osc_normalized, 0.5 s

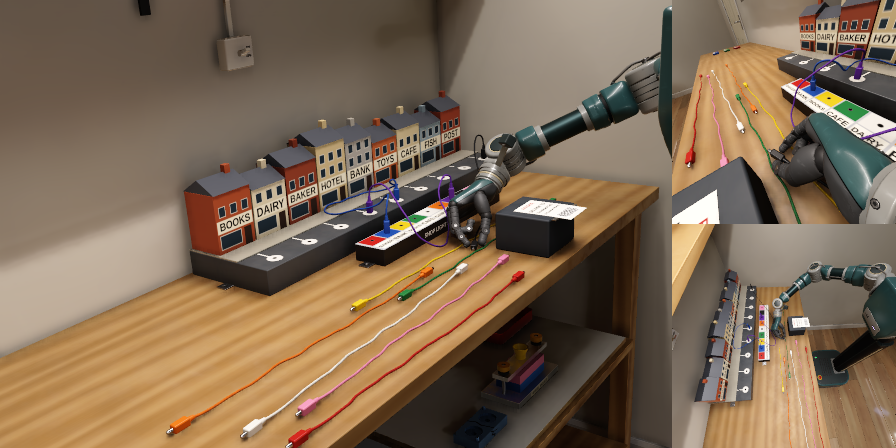R 512 -85 13, -48 52 -70, 74 68 0, 5, tips 16 32 124, 16 61 125, 6 44 74, -10 40 66, -22 39 60. Base. Camera -220 1154 550, 62 -71 -32, -77 -64 -8

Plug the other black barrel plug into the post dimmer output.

[0.014, -0.017, 0.002, 0.000, 0.000, 0.000, 1.00, 0.001, 0.024, 0.001, 0.001, -0.039, 0.003, 0.000, 0.000, 0.000, 0.000, 0.000, 0.000, 0.000, 0.000, 0.000, 0.000, 0.000, 0.000]
